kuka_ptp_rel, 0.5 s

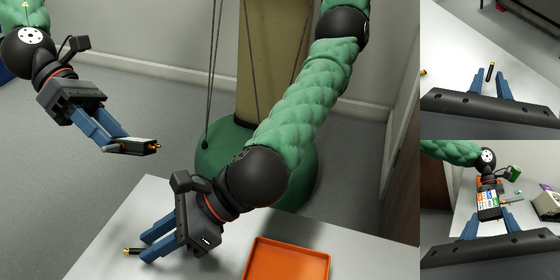R joints 82 26 -109 67 -12 30 -124, 993 6 145, 24 86 -46, 87 3 50, 49. L joints 47 6 -15 46 61 -64 113, 1072 102 17, 36 -70 -62, -89 -46 0, 27. Torso joints 726. Camera 1455 353 552, -75 -29 -59, -37 93 0

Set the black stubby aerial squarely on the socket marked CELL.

R: GRIP(39.1)
L: PTP_REL {A1 -0.12, A2 -0.01, A3 0.02, A4 0.22, A5 -0.08, A6 -0.03, A7 0.11}
